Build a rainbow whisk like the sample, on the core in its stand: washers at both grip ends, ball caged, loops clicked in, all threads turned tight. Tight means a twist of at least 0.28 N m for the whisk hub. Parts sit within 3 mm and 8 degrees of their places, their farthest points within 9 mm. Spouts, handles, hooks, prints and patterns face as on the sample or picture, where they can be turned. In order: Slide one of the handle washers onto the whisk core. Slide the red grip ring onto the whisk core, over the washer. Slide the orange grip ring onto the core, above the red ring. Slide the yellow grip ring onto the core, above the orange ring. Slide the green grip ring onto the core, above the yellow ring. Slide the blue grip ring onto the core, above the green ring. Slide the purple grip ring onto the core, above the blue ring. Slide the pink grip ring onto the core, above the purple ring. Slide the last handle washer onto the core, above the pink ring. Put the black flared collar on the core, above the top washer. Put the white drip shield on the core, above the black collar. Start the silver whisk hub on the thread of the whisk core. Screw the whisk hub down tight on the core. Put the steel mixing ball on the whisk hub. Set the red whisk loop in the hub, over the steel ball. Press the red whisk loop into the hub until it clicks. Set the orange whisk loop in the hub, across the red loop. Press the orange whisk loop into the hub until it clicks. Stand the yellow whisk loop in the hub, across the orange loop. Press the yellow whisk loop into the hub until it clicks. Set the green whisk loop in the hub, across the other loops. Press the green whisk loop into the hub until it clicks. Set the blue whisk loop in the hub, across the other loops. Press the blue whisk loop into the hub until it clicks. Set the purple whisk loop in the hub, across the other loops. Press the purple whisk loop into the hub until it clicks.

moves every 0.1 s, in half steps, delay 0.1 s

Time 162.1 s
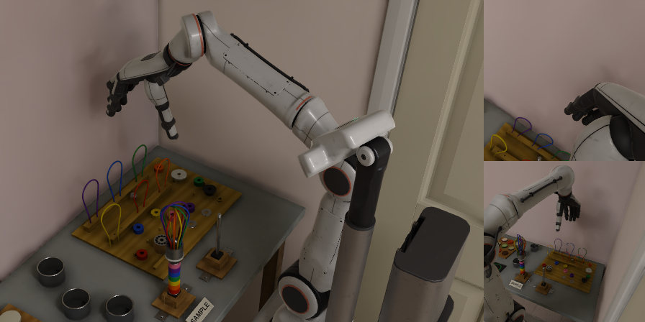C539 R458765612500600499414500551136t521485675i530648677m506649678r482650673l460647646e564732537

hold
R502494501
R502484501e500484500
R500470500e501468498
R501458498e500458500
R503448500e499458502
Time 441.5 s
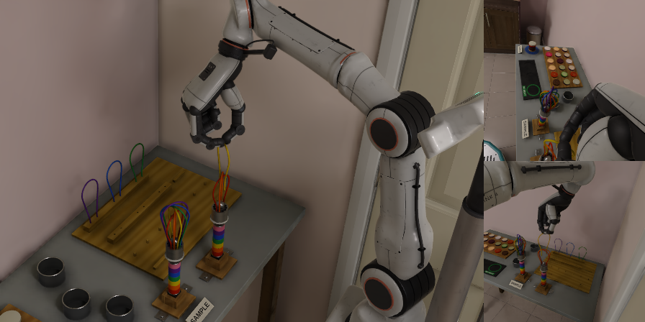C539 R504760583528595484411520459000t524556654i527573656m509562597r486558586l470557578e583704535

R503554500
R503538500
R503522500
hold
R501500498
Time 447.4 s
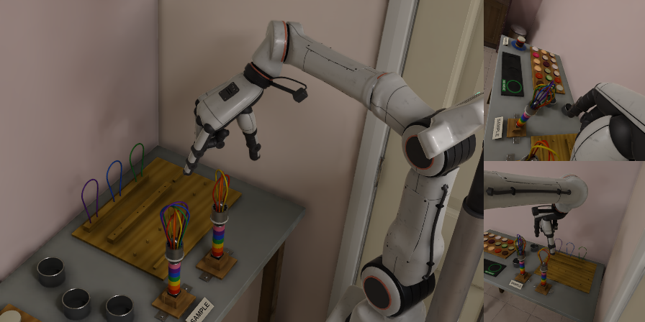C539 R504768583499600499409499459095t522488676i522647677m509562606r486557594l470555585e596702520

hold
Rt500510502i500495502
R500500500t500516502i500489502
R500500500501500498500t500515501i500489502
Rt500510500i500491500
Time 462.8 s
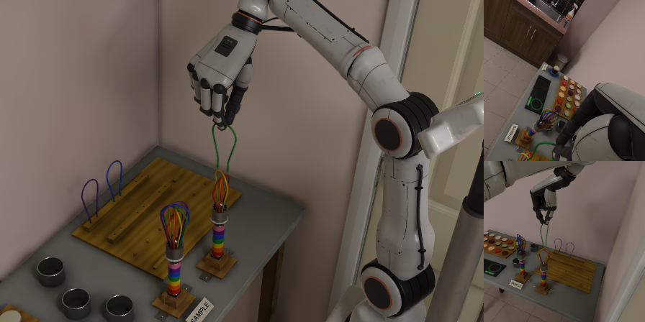C539 R504741583501600502436502423000t521556676i523577678m509563594r486559584l469557576e584703534

hold
hold
hold
hold
R502498501499500502500
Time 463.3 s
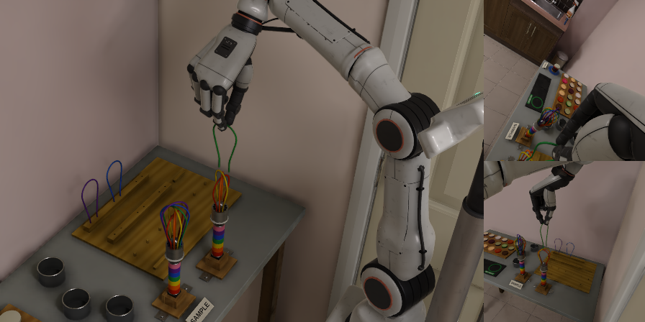C539 R504741582501600503435503424000t521556676i523577678m509563594r486559584l469557576e585703533

R500498503496498502500
R500500503495498503500
hold
R501498498497500503500
R501498498
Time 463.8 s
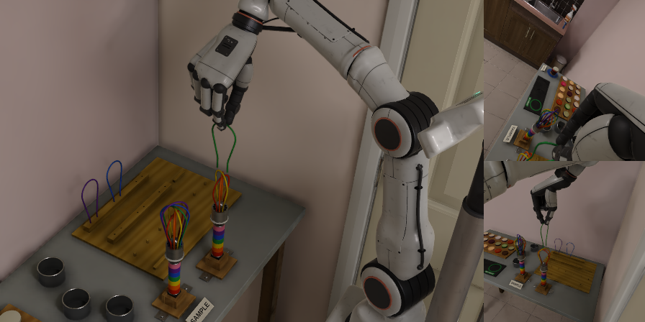C539 R504741583499600500436500423000t521556676i523577678m509563594r486559584l469557576e584703535

hold
hold
hold
R503504500
R503512500501500498500
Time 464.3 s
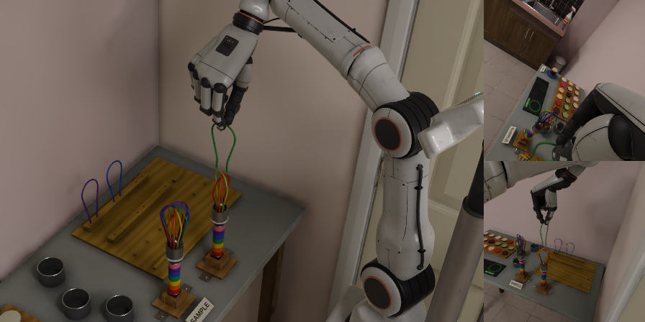C539 R504741583499600500436499423000t521556676i523577678m509563594r486559584l469557576e585703535

R503518500
R501526498
R501542498
R501556498
R503564500
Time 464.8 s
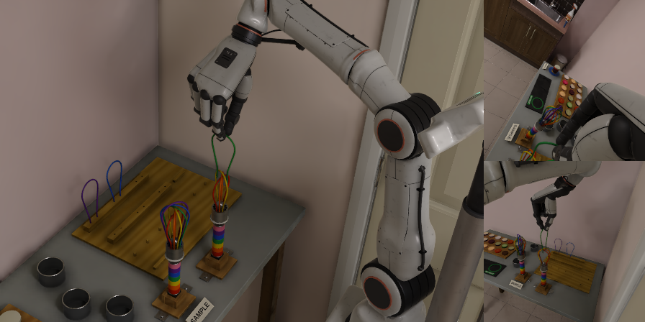C539 R504749583500600500436500423000t521556676i523577678m509563594r486559584l469557576e585703533

R503564500
R501560498
R501550498
R503534500
R503520500
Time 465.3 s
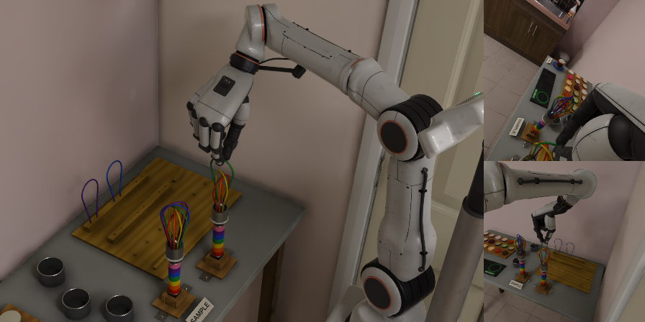C539 R504766582500600500436500423000t521556676i523577678m509563594r486559584l469557576e587703532

hold
R501500498
hold
hold
hold
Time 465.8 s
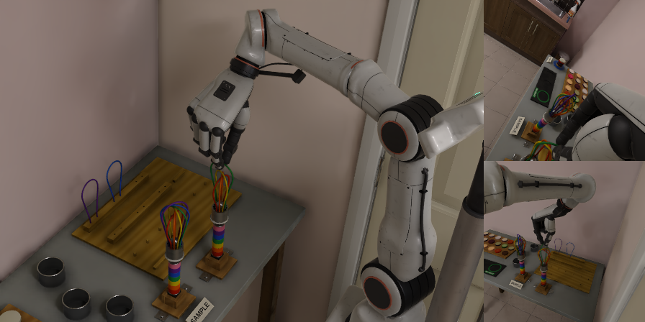C539 R504767582499600500436500423000t521556676i523577678m509563594r486559584l469557576e587703532

R502502501
R502504501
R503504500
R501504498
R501504498
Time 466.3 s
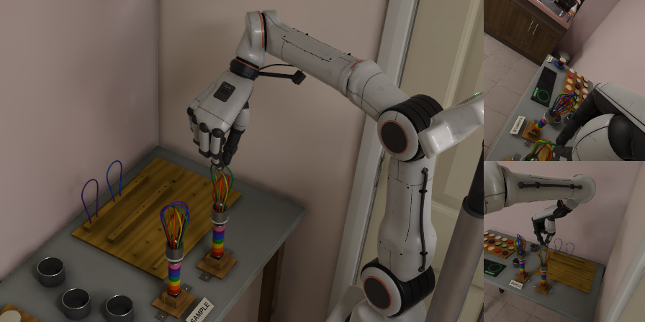C539 R504768583499600500436500423000t521556676i523577678m509563594r486559584l469557576e587703532

R501504498
R501504498
R501506498
R502510501
R502510501
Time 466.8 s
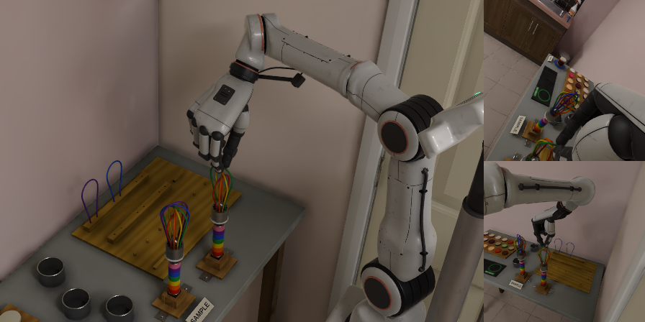C539 R504770582499600500436500423000t521556676i523577678m509563594r486559584l469557576e587703532

R503508500
R501508498
hold
hold
hold
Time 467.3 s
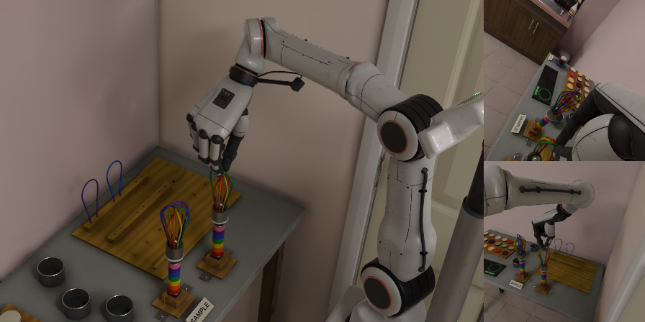C539 R504772583499600500436500423000t521556676i523577678m509563594r486559584l469557576e587703532

Rt501502500i500498500
Rt499500500i500499500
Rt500499500i500501500
Rt500498500i500502500
Ri500503500
Rt500498500
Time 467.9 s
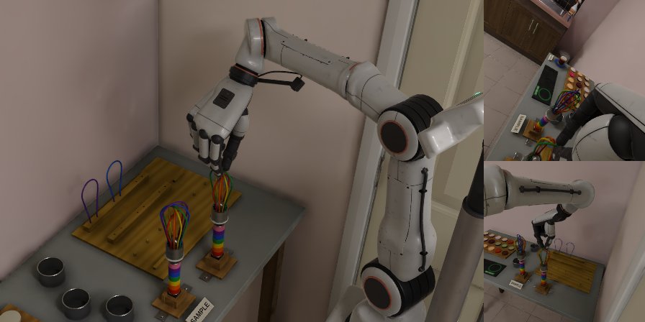C539 R504772583499600500436500423000t521554676i523578678m509563594r486559584l469557576e587703532

Rt500497500i499503500m500500503r500499503l500499502
Rt500497500i499503500r500500504
Ri499503500m500500503r500501505l500499502
Rt500498500m500500503r500501504l500500502
R501496498501500498500m500500503r500500503l501500502
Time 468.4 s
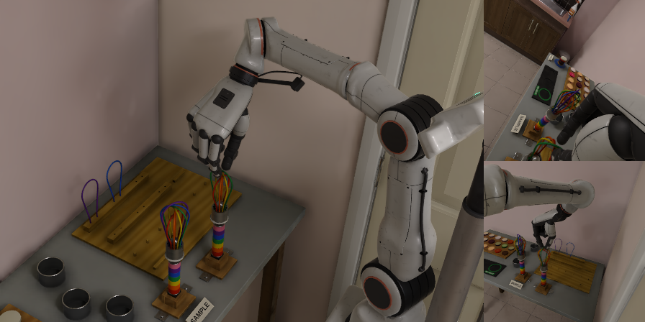C539 R504772583499600500436500423000t521551676i523582678m509563597r486559588l469556578e587703532

R500490497505500494500m499500503r500499502l501500502
R495486490512500489500m499500503r500499502l501500502
R487484481518500482500m500500503l500500502
R483488477521500481500m500500503r500499502l500500502
R481498479519500484500m500500503l500500503
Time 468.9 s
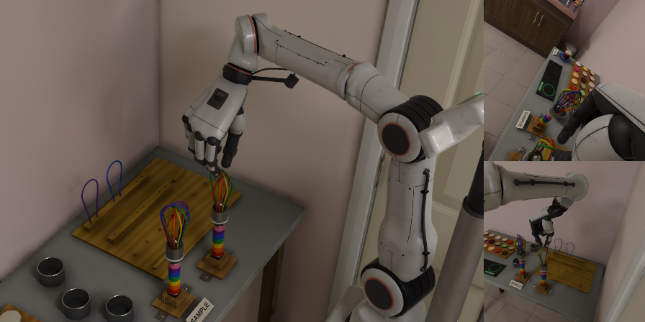C539 R503770581508599508436511424002t521550676i522583678m509562602r486559592l470556581e586703530

R487508484512500492500r500499501
R495516493r500499501
R501520498l501499501
R503518500
R503516500
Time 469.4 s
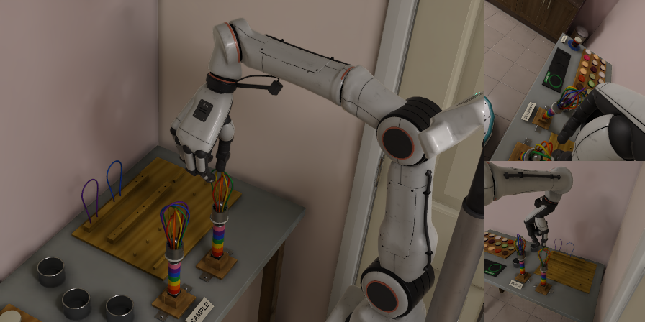C539 R500772578516597518438524425002t521549676i522583678m509562605r486557594l470556584e586702529

R502516501t501501501
hold
hold
Rt502503500
R503512503496498502500
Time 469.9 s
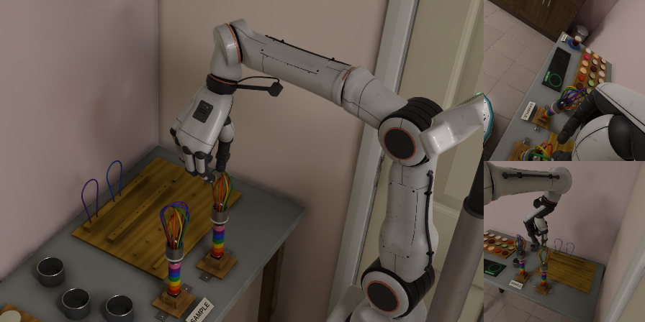C539 R500772578516597519438525426004t520548677i522583678m509562605r486557594l470555585e586702529

R505504504490498505500
R506488505484500510500t502503499
R506466508477500517500
R500458513477504520500t500501500
R488472524481514516500t499498500
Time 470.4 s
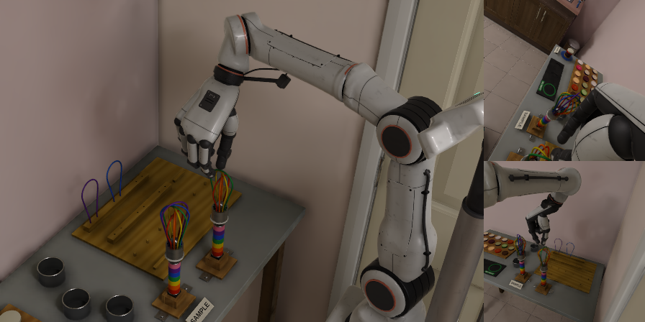C539 R500767579507600507436510423000t523552676i522583678m509562605r486557594l470555585e586703530

R470498535488524511500
R455522543495532506500
R446536551497536503500
R445542553500538503500
R445542553502538501500
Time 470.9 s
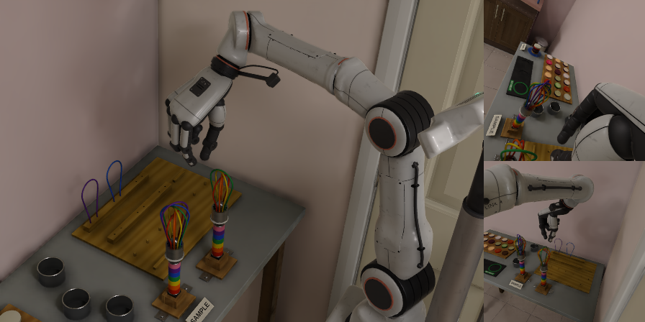C539 R489771589501600498418500442002t522550676i522583678m509562605r486557594l470555585e582704536

R444540550503540503500
R443542551503540503500
R445542553505538504500
R445542553505538504500
R445542553505540504500
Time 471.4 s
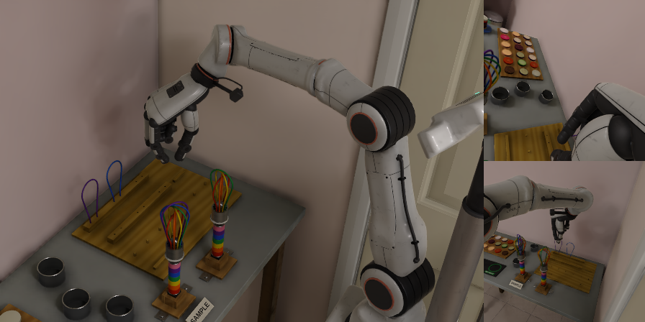C539 R474782603502600498403501475002t522550676i522583678m509562605r486557594l470555585e575707543

R443542551505538504500
R443542551503538503500
R443542551503540503500
R443540551505540504500
R443540551505538504500
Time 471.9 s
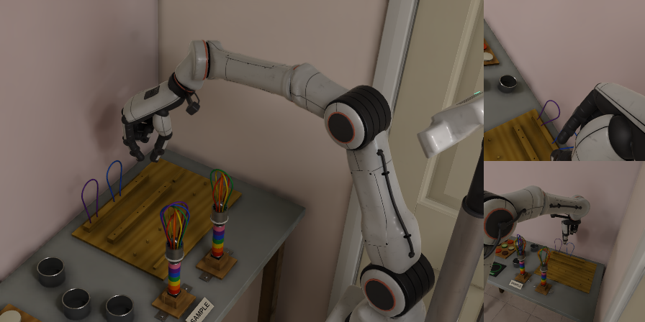C539 R458794618501600497401502511002t522550676i522583678m509562605r486557594l470555585e566712550

R446540551506538502500
R444540550504538501500
R446538548503536503500
R455532540505530504500
R469522527506522502500
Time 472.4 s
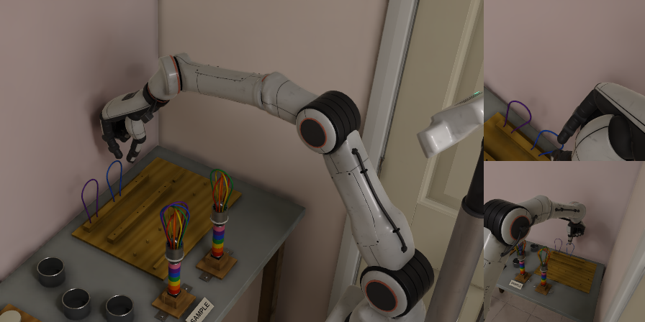C539 R443806631501600497410502543002t522550676i522583678m509562605r486557594l470555585e554720557

R484508513504512501500
R493502505
hold
hold
hold
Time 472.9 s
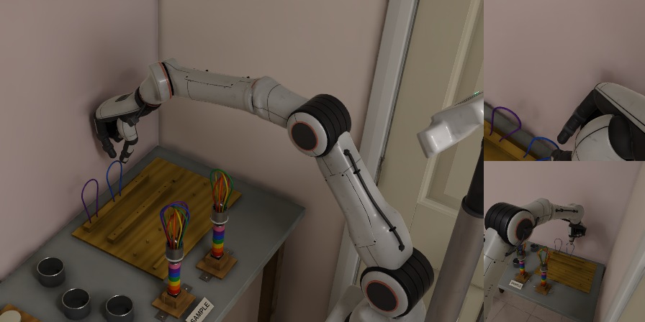C539 R440808634500600499414501550002t522550676i522583678m509562605r486557594l470555585e550723559

R494498495
R485502493
R485508493502500501500
R491514495
R500516497
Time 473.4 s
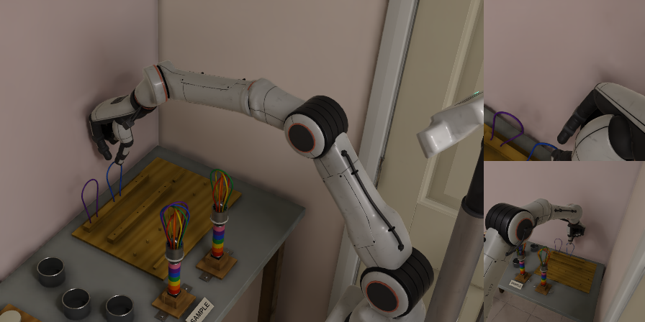C539 R437809633500600499414500550002t522550676i522583678m509562605r486557594l470555585e549724559

R501514498t500502500i500499500
R503506500t500504500i501496500
R501502498
Rt499504500i500496500
Rt500504500i500496500
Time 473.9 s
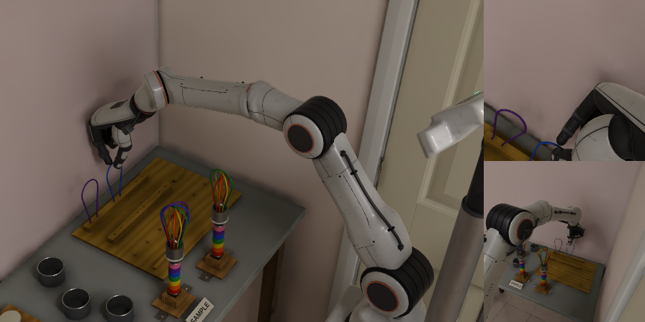C539 R437812633500600500414500550000t522553676i523579678m509562605r486557594l470555585e548725559

hold
Rt500501500i501496500
R503496500t500502499i500497499r500500499l500500499
R503488500t500504498i500496498m500499496r500500496l500500497
R503476500l501500496
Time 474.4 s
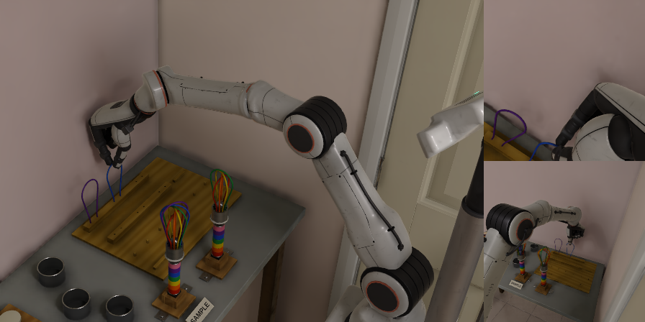C539 R437812633500600500414500550000t521555677i523576678m509562605r486557593l470555584e548725559

R503458500500502500500t501506499i501496499m500500495r500500496l501501496
R507442495500504500500m500500495r500500496l501501496
R523424485500510500500r500500496
R542412475500520500500m500500496r500501496l500501497
R557410467502528501500
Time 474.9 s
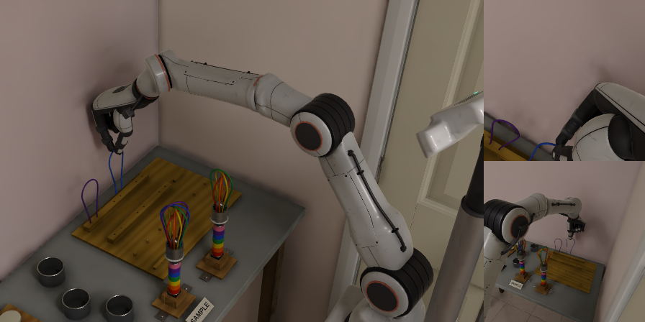C539 R440798631499600500417499555000t521556677i524577678m509562597r486557587l470556578e551721556

R565416461500530500500
R570420458500532500500i500495498m500501498r499502498l500501499
R572424459500534500500
R572426456500534497500
R573424455500536497500
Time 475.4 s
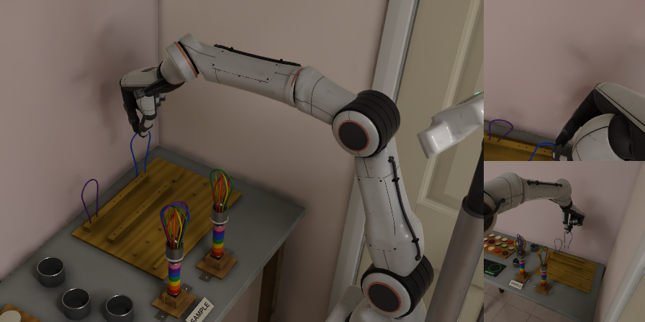C539 R457776621496600501437497577000t521556677i523576678m509563594r486559584l469558576e568708541

R572424453500536497500
R573426452500534497500
R574428450500534497500
R573432449501536496500
R572432446501536496500
